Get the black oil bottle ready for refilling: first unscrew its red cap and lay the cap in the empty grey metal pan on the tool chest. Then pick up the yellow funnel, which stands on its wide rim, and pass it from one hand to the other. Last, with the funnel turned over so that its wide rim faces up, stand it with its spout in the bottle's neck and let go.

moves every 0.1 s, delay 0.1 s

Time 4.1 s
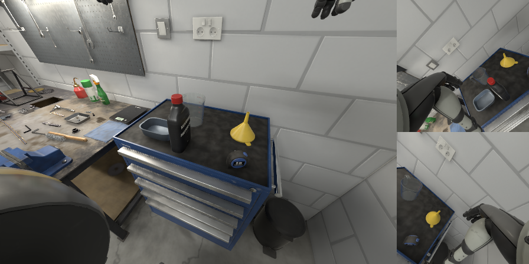C538 R548494317500600500538500593081t513490603i518589604m503590605r489590602l476588586e596480248 L449487332500600500462500407081t513510603i518411604m503411605r489410602l476412586e388490274

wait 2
Li501500500r500509501l500502501
Lm501500500r500536496l502520506
Li502500500m502500500r502553473l505545497
Lr502542457l506551473
Lr502518464l503530461
Ll501509472
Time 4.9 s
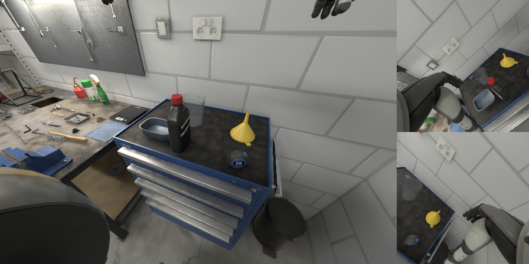C538 R548494317500600500538500593081t513490603i518589604m503590605r489590602l476588586e596480248 L449487332500600500462500407081t513510603i520411604m505411605r491464576l481459581e388490274

Ll500500489
Li500501501r500500495l501500495
R498504499498501501500t500501500r500497500l500498501 L499501501500500499500t500497501i500506501m500504500
R494512496496503504500t500511503i500495502m500497501 L496503502501500498500t500493501i500509501m500507500
R488524492491508508500t500501500i500498500m500498500r500499500l500499500 L491507505502499495500t500490501i500509500m500510500
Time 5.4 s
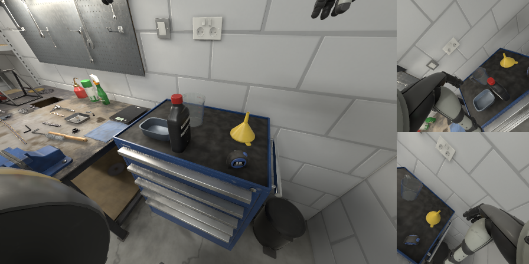C538 R548494317499600499538501592081t513490603i518589604m503590605r489589602l476587586e596480248 L449488332501600500462500407081t513510603i520414605m505412605r491467556l482468551e388490274

R481536487485512511500t500499500i500499501m500498500r500499500 L486510509502498492500t500496501i500502500m500501500
R475544483481515513500t500497499r500499500l500499501 L482514512503499490500t500483501i500503501m500508500r500499499l500500499
R473546481479518514500r500499500e499511514 L480517514505499489500t500499500i500500499m500502500r500499500l500499500
R471546478478520514500r500501500e497511515 L480518514505500488500t500500499i500500499m500504500
R468544476477521513500r500501500l500501500e497514518 L480518514505501488500t500504499i500500499l500500501
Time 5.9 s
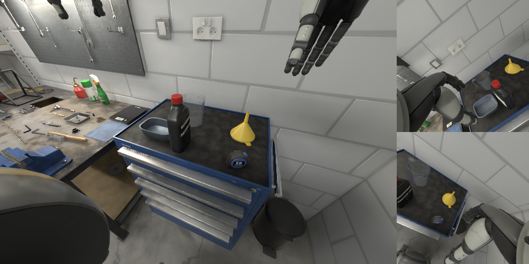C538 R536513308476594475555535576081t513492604i518587605m503587605r490586602l476586587e596484254 L442494337516599506465511407059t513494606i520423607m505422605r492466555l482467550e381506277

R466542476476522512500e496514518 L481520516505502488500t500489500i500504500m500508499r500500499l500500499
R464539475476523512500 L483521516505503488500t502469496i499515500m500516497r500500498l500500498
R461537475475524512500 L485523516504504488500t500498500i500502500m500501500r500501500l500501500
R459533477474525512500 L488523517504506489500t500512499i501495499m500493501l500500501
R456528480474526511500 L491524518503508490500t499518500r500500501
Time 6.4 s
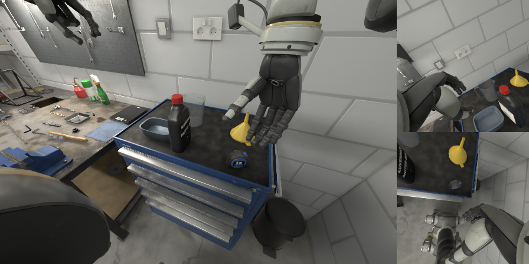C538 R516535294441567456564573525081t512492604i518587605m503587605r490587602l477585587e593493265 L433504346539591513465528410035t514480604i519431606m505433604r492466554l482467549e380536285

R454524482474527511500e492519518 L494524517502510490500i500496500
R453520486475527511500 L499525517500512492500m500498500
R453516491475528511500 L505525517498514493500m500499500
R454513497476529511500 L511524516497515494500
R455511502476529510500 L516522515495516496500
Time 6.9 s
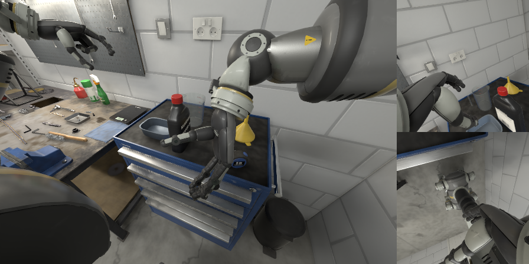C538 R490546286410533470543580458081t512492604i518587605m503587605r490587602l477585587e589505275 L432517355556583505453536419062t513497604i520423605m505423605r492466555l482467550e385553290

R457509507477529510500e490523514 L519520513493517497500
R459508513478530511500e490522512 L521519511492516498500
R462509520479531510500 L523518511491516499500
R465510524480532510500 L525516510490515499500
R470511529481533510500 L527515509490515500500
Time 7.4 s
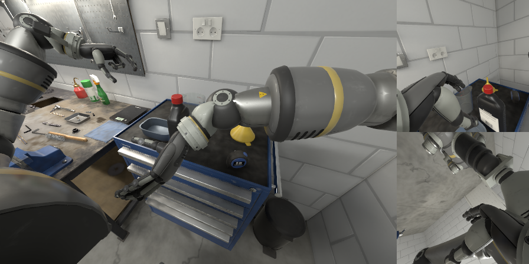C538 R466551292402511514494554416081t512492604i518587605m503587605r490587602l477585587e583517282 L442528361557579476432529433062t513498604i520423606m505423605r492466555l482467550e389549297

R475512533483534510500 L529515508489515501500
R481513536484535509500 L529513507489515501500
R487515538485535509500 L529513506489515501500
R494517539487536508500 L529512505488514501500
R501519539489537507500 L530512505488514502500
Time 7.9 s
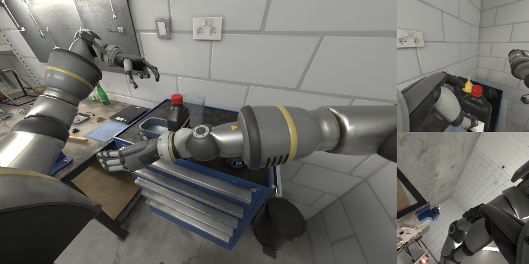C538 R455558311427510567435519426081t512492604i518587605m503587605r490587602l477585587e576530287 L457536364545571446415517450062t513498604i520423606m505423605r492466555l482467550e407551313

R509520536491538506500 L530511504488513502500e531493519
R516521533493538505500 L529510504488512502500e528489517
R522521528494538504500 L525509503489511501500e527489514
R526519523496537503500 L523508502491510501500e525490512
R526516516497532501500e487541495 L519506502492508501500e521490509
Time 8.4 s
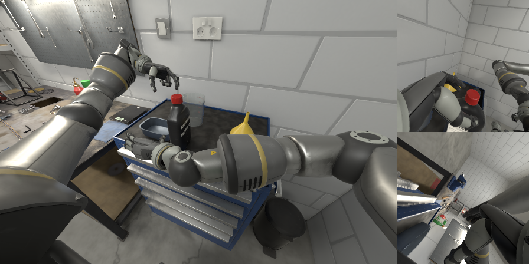C538 R462570330484520597401501483081t512492604i518587605m503587605r490587602l477585587e569546289 L472541366527557422405505470062t513498604i520423606m505423605r492466555l482467550e424548323

R524512510498526500500e490548490 L515505502494506501500e516490507
R519509506499519500500e492539489 L510503501496504501500e511491505
R512505503500512500500e494524492 L506501500497502501500e506493502
R506502501501507499500e496513495 L503501500e503495501
Le501498501
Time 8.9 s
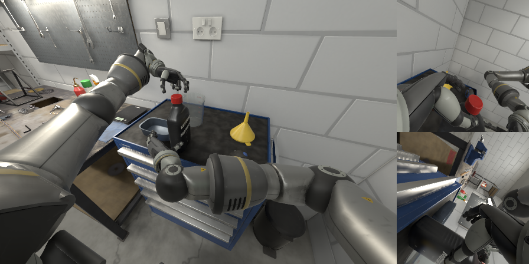C538 R474577335525525594403500526081t512492604i518587605m503587605r490587602l477585587e564565285 L479543366518548414402500480062t513498604i520423606m505423605r492466555l482467550e432543327

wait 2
R500500500
hold
Rt500501501i500499501l500499500 Lt500498500i500499500
R502501505t500506501i500495501m500497500r500496500l500496502e502504498 L500501497t500494500i500503500m500504500
R504501512t500507501i500495501m500496500r500495500l500495502e502511495 L501503492t500493500i500504500m500505500
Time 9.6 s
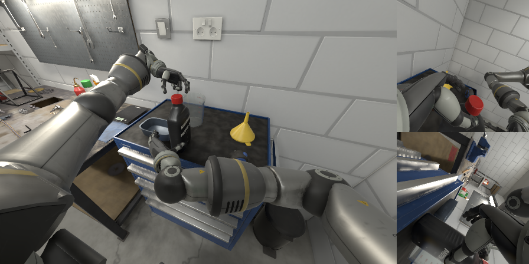C538 R475577335527524593404500528081t512492604i518587605m503587605r490587602l477584588e563567285 L479543366518548414402500480062t513497604i520423606m505423605r492466555l482467550e432542327

R506503520t500503501i500498500m500496500r500495500l500495502e503510495 L503506486t500494500i500504500m500505500
R507505526i500503499m500496500r500495500l500495502 L503507481t500495500i500504500m500505500
R507505526t500500499i500504498m500496500r500495500l500495501 L503508481t500495500i500504500m500505500
R507505522t500501499i500504498m500495500r500495500l500496500 L503507484i500504500m500505500
R506504517t500501499i500508498m500495500r500495500l500496500 L503506489t500496500i500504500m500505500
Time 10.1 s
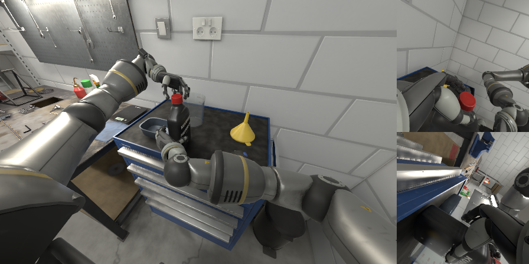C538 R478579345527524593404500528070t513497605i517579607m503581605r490579602l477574592e565569283 L481546358518548414402500480046t513488604i520429606m505431605r492466555l482467550e423549323

R504503511t500503500m500495500r500495500l500496500 L501504494t500497500i500505500m500505500
R501501505t500505500m500495500r500495500l500501500 L500502497t500497500i500505500m500505500
R501501502m500495500r500495500 L500501499500501500500t500497500i500505500m500499500
Rt500504500m500495500r500495500 Lt500497501i500505500m500499500
Rt500504500m500495500r499500500 L500500500t500497501i500506500
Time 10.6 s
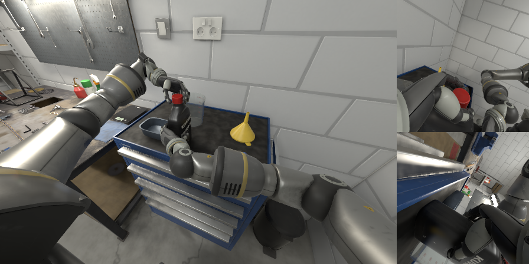C538 R479580351527524593404500528065t513503605i517587605m503573605r490572602l477572592e565569283 L481548355517548414402500480035t513484604i520436606m505436606r492466555l482467550e420551321

Rt500504500m500499500r500501500 Lt500496500i500503500
Rt500501500 Lt500495500i500500499
Rt501520499i500489503m500493499l500503500 Lt500494500i500499500
Rt503540490i499477503m500487497 Lt500495500i500499500
Rt505551480i499470502m500482496r500497500l500501500 Lt500495500
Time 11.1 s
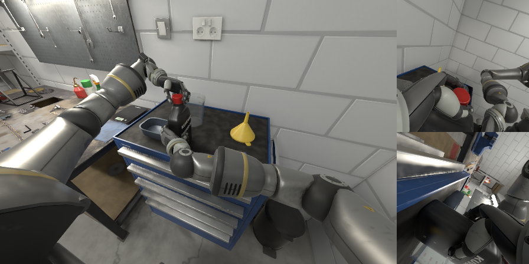C538 R479580351527524593404500528059t513507605i517584606m503572606r489572602l477574592e565569283 L481548355517548414402500481028t513477605i520439605m505434606r492466555l482467550e420551321

Rt505547481m501478495r501490499l500497501 Lt501488496i499507498m500507498
Rt505548478i500477497m501474493r501489499 Lt503471487i498516496m499516495r500500498l501500498
Ri500476497 Lt504465481i498520494m499519493
Ri500478497r500489499 L500500500m499518493r500500498l501500498
R500500500l500499500 L500500500500498500500t504462476i498520493m499520492r500500498l500500498
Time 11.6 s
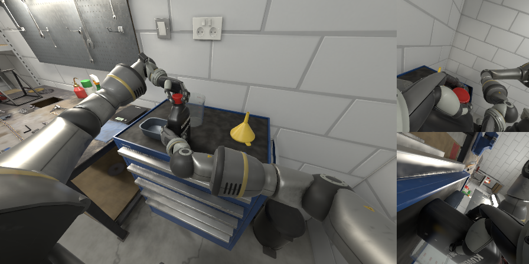C538 R479580351527524593404501528049t513511605i517573607m503573605r490573602l477574592e565569283 L481548355517548414402500481021t514473604i519442604m505437605r492466553l482467549e420551321

L500499500500496500500t505459472i498521493m499522491r500500498
L499499500500492500500t505457470i498521492m499523490r500500498l500500498
L499499500500487500500r500499498
L499499500500481500500l500499498
L500499500499476500500i496518493r500500499
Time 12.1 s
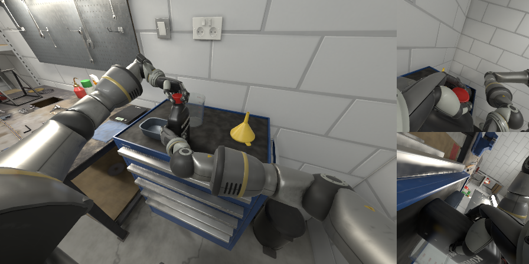C538 R479580351527523594404501527049t513510605i517572607m503572605r489572602l477573592e565569283 L482548355526548416404501470016t515472603i522446604m502440605r491462550l482467546e415552319

Rt504550477i500480498m501477495l499501500 L500499500499472500500
L500499501500468500500r500501499l500499498e455490467
L500499500499466500500
L500499500499465500500
L500500500499464500500
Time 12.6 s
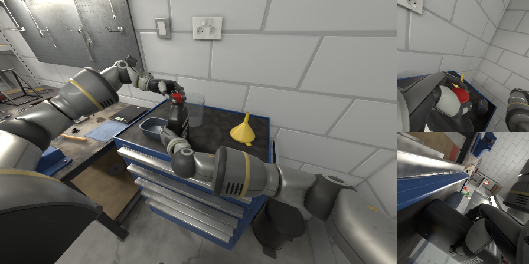C538 R479580350525524594403500525049t512509605i517572607m503571605r489572602l477574592e566568283 L483548355562549438429500429015t514472603i523448603m501442605r491460552l482465543e396549305

L500500500499464499500
L500500500499468499500t503459472m502520488r500501499
L500500499499474499500
L500500499499478499500
L501499500499480499500
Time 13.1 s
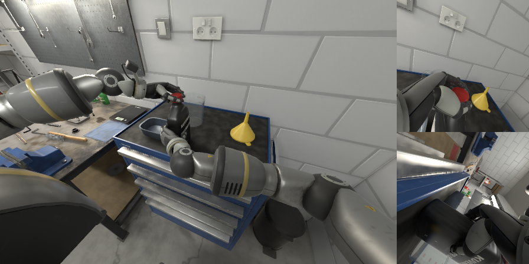C538 R479580350527524593404501527049t511510605i518572607m503572605r489572602l477575592e565569283 L484548357585549481478501402014t516472603i523447603m502442605r491460551l482465543e383537290

L501499500499479499500
L500499500499479499500
L500499500499477499500
Rt507550477i499481498l500499500 L500499501499472499500
L501499501499469498500
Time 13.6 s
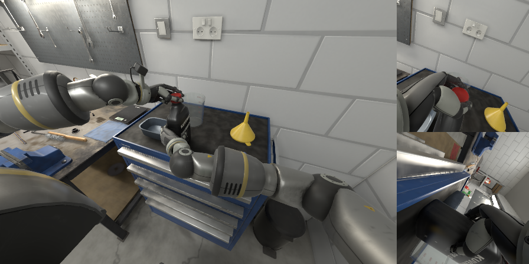C538 R479580350527524593404501528049t511510605i518572607m504572605r489573602l477575592e565569283 L484548358586549510512501401014t516472603i523447603m503442605r491460551l482465543e382536289

L501499501500469498500
L500499501500472499500t501459473i494518493m502520488r500502499e527524531
Rt508550477l499498501 L500499500500479499500
L500499500500487499500
Li498518493m497517490
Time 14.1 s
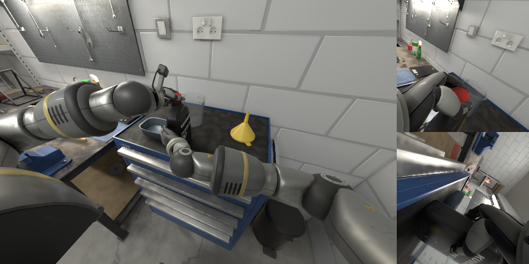C538 R479580351528524593404501528049t511510605i517572607m504572605r489573602l477575592e565568283 L484548359569549553561501421015t516472603i519446604m508442605r491461550l482465543e393547302

Rl500499500 Lm496516491
L500499500500499499500
Lm497518490
hold
Rt507546481i499484499m500478495r501491500l499500500 Lt499472487i497511497m498511495r500501500
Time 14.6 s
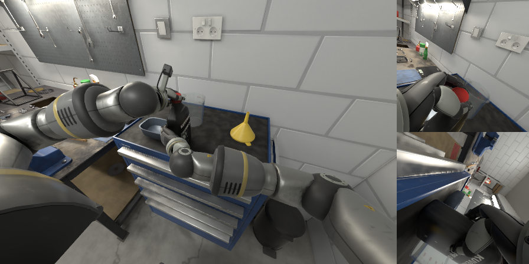C538 R479580351527524593404501528049t512510605i517572607m504572605r489572602l477575592e565568283 L484548359566549557565501424015t516472603i521447604m507442605r491461550l482465543e395549304

R500501499t506542486i499488500m500480496 Lt499495498i499502499m501502499r500500501
Rt506538488i499490500m500481496r500492500 L499498500t500501500i501500500m501500500
Rt505536489i500491500 Li501500500m501500500
Rt505534491i500492500m501482497r500493500l500501500 L498498499499503500500t500499500m500499500
R501501500t504532492 L498499499497509504500t501498500i500499500
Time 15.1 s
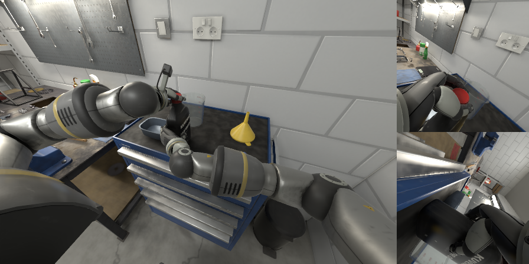C538 R479580350527524593404501528050t513510605i517573607m503572606r489573602l477575592e565568283 L484547359566548557565500424021t515477604i522445604m508440606r491461551l482465543e395549304

Rt504531492i500492500 L497499499495515507500t501500499i500496500m500496499r500500499
Rt504530492i500493500 L495497498494519510500t500508500i499490501m499493500r500501500l500501501
Rt504529493r500493500l500498501 L492495498493523513500t498514500i499487501m499491500r500503502l500502505
L491494499493529516500t497517499i499487501m498490500l500501503
Rm500482496 L493492501494534518500t497518499i499489501m499490500r500503503
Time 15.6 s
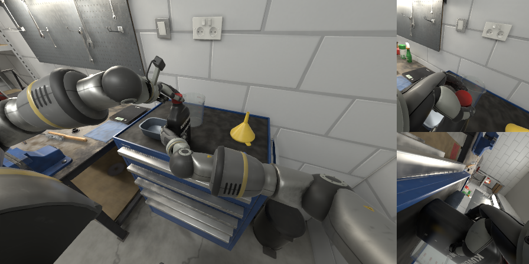C538 R479580351527524593404501528050t513510604i517574607m504573606r489573602l477575592e565569283 L482547358571562533541501409038t515485604i521436605m507433605r491462552l482466544e388541297

Rt502529493 L497494503497536519500t498507500i499494500m499494500r500502502l500500501
Rl500501500 L502496504500536520500t499500501m500499500r500502502
L504498503503536521500
L504498502505537521500l500500501
L504498501508537520500l500500501
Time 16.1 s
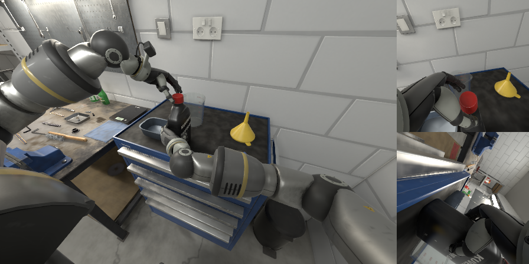C538 R479580351527524593404501528050t513510604i517573607m503572606r489572602l477575592e565569283 L480545358549586489478501403059t512497605i520426605m506425605r492466555l482467547e391540301

L504499500511536518500l501500501e520499519
L504500498513536517500l501500501e517497515
L503501497515536515500l500500501
L502502498515537511500l500500502
L501503499512537507500
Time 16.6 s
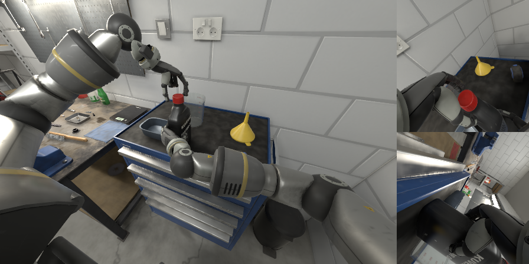C538 R480580351528524593404501528050t513510604i517573607m503572606r489572602l477575592e565569283 L481545358509599490421501439058t512496605i520425605m506425605r492466555l482467549e401541312

L500503500507537503500m499500500
Rt501529494m501483497r501494499l500499500 L500503500503534501500
L500502501501525500500
L500500500500515500500
L500499500500507500500
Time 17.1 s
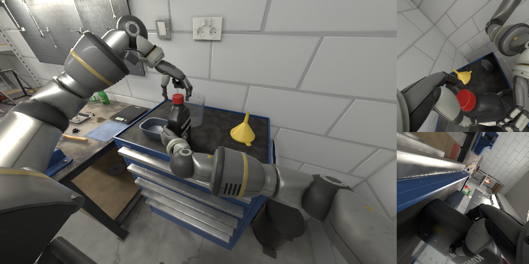C538 R479580351527524593404500528051t513509605i517573607m503572606r489572602l477574592e565569283 L481546358500600500400500497058t512496605i520425605m505425605r492466555l482467550e408543316

Ri500494500l500499500
hold
hold
Lt500499500i500503500m500503500
Rl500498500 Lt500495500i500506500m500506500
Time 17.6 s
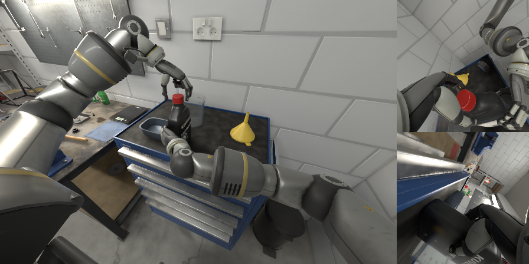C538 R479580351527524593404500528051t513509605i517573607m503572606r489572602l477573592e565569283 L481546358500600500400500503058t512496605i520425605m505425605r492466555l482467550e409543317

Lt500492500i500509500m500509500
Lt500490500i500510500m500510500
Lt500490500i500510500
Lt500494500i500501500m500501500
Lt501500499i500500499m500501499l500500499
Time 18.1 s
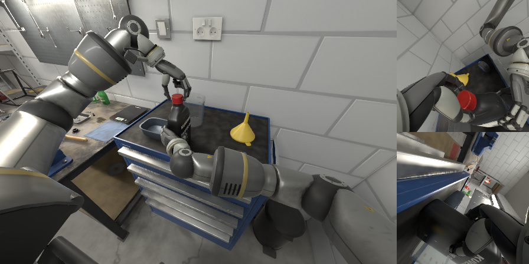C538 R479581351527524593404500528051t512509605i517573607m503572606r489572602l477573591e565569283 L481546358500600500400500503037t512486605i520437605m505436606r492466555l482467550e409543317

Lt501494498i500504499m500505498r500500498l500500498
Lt501487497i499508499m500508498
L499500500m500508498r500500498l501500498
L499500500500498500500t501485497i499510499m500511498r500500498l501499498
L500500500500494500500t501485497i499511498r500500498
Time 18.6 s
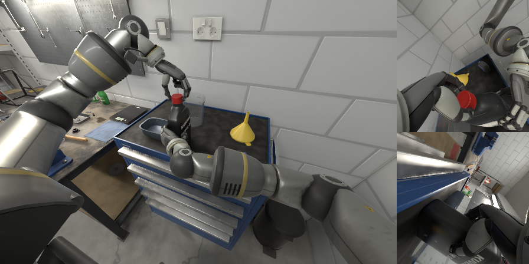C538 R479581351527524593404501528051t512509605i517573607m503572606r489572602l477573591e565569283 L481546358500600500400500503033t513483604i520437605m505437605r492466553l482467548e409543316

Rl499497501 L500500500500486500500r500500498l500500498
R500500500500500501500 L500500500500475500500r500500498l500500498
L500500500499466501500i499509498r500500498
Rt502530493l500499500 L500500500499459501500
L500500500500454500500t502484496m500510497r500499498l500499498
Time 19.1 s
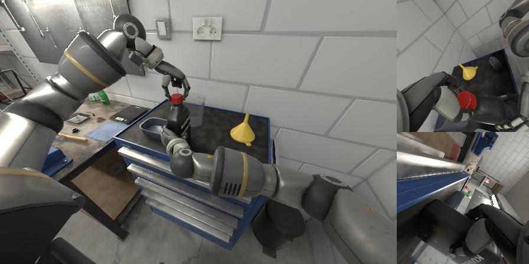C538 R479581351527524593404501528051t512509605i517573607m503572606r489572602l477572592e565569283 L481546358500600499405500468032t512483604i520439605m505437605r492466550l482466545e405542314

L500500500501452500500e496492498
L500500500500452500500
R501500501 L501500500500452500500
Rt503530493l499497501 L501500501500452500500r500499499
L501500501500453500500e526491518
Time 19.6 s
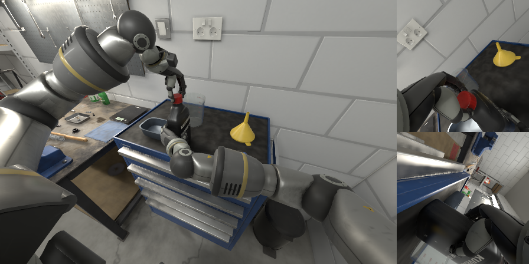C538 R479580351527524593404500528051t512509605i517573607m503572606r490572602l477573591e565569283 L482546358500600499464500407032t512483604i520439605m505438605r492465548l482465543e405539315

L501500501500455500500e523479515
L501500500500460500500e519470511
Rl500499500 L501500500500465500500e516461506
L500500501499465500500e514450501
L500501501499463500500e518445498
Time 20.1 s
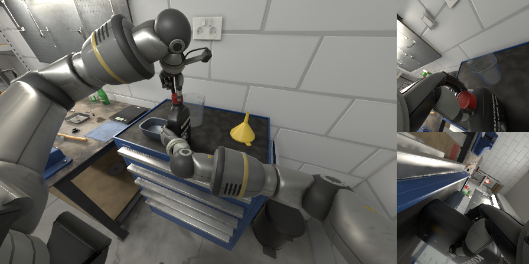C538 R479580351527524593404500528051t513509605i517573607m503572606r490572602l477572592e565569283 L482546358501600500540500408032t512483604i520439605m505438605r492465547l482465543e416526321

L499500500500460500500t503484496r500499499e525448497
L499500501500457501500e529453496
L499501501500454500500e534459496
L499500501500453500500e533468496
L499500501500453500500e532476497
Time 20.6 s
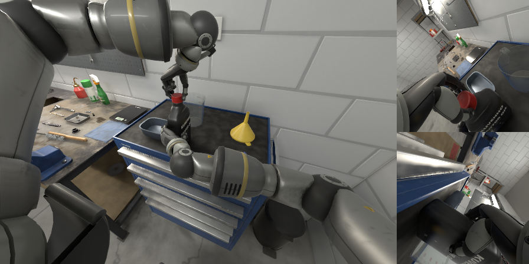C538 R479580351527524593404500528051t513509605i517573607m503572606r490572602l477573592e565569283 L482545358500600500593500462032t513484604i520439605m505438605r492464547l482465543e430499319

L499500501500454500500e529483498
L499500501500459500500e523489499
L499500500500470500500e515494500
L499500500500481500500e510496498
L500496500500491500500
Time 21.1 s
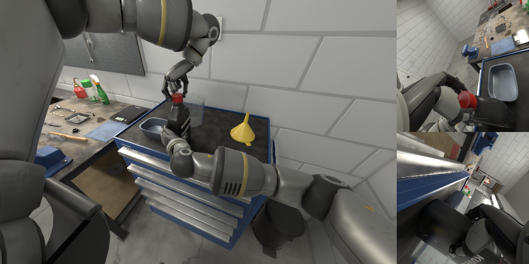C538 R479580351527524593404500528050t513509605i517573607m503572606r490572602l477573592e565569283 L481546359500600501593500538032t514484604i520439605m505439605r492464547l482465543e444491318

L500492500500500500500e503492495
L500488500500509500500t500483497e503488493
L500487500500515500500e499487491
L500487500500517500500e496491493
L500490500500515500500
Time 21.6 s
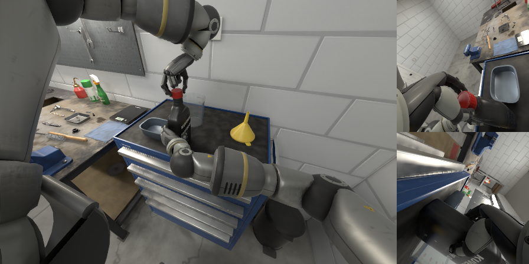C538 R480580351527524593404500528050t513509605i517573607m503572606r490572602l477573592e565569283 L481541359500600501594500534033t513484604i520439605m505439605r492464547l482465543e446486315

L500495501500509500500
L500498500
hold
hold
Rt501521497i500496501m501488498r500496500 L499500501500502500500
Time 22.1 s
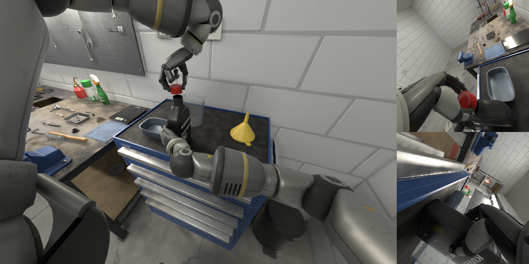C538 R479580351527524593404500528050t513509605i517573607m503572606r489572602l477573592e565569283 L481538358500600501598500520033t513484604i520439605m505439605r492464547l482465543e444485314

Rt500506500i500499500m500496500r500499500 L496500503500505500500
Rt500499500i500501500m500501500r500501500l500501500 L492500505500510500500
L489500507500514500500
Ri500501500m500501500r500501500 L487499508500517500500
R500500499t501500500i500501500m500501500r500501500l500501500 L486499509500519500500
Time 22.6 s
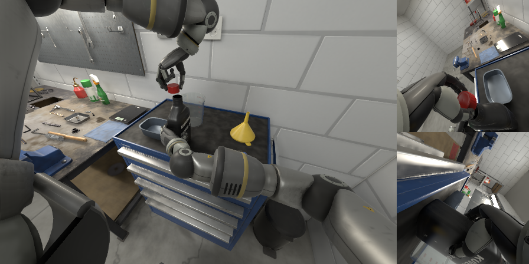C538 R479580350527524593404500528054t512507605i517574607m503574606r489574602l477574592e565569283 L478538360500600501600500507033t513484604i520439605m505439605r492464547l482465543e440485313

R498498492t501497500i500503500m500503500r500504500l500502500 L485499510500520500500
R495495482t500492500i500509499m500507500r500507500l500505499e499499500 L484499510500520500500e480499493
R490491467t500490499i500510498l500506498e496500500 L484499510500520500500
R489488456500500501500t500494500i500508498m500503500r500503500e494504499 L485499509500520500500
R500486456497502505500t500498500 L485501509500520500500e472513497
